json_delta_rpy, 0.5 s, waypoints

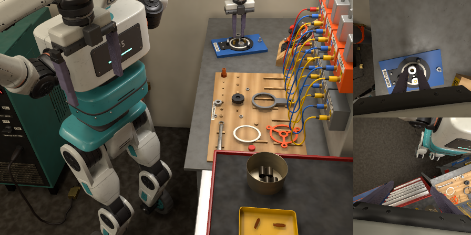R 330 -230 450, 0 0 -100, 0 100 0, 128. L 115 748 56, 0 0 -100, 73 69 0, 26. Base. Camera 944 -629 954, -51 55 -66, 77 63 -7

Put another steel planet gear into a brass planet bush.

{"right": {"position": {"x": 0.1, "y": 0.0, "z": 0.0}}, "left": {"position": {"x": 1.0, "y": -0.3, "z": -6.4}, "grip": 0.12}}
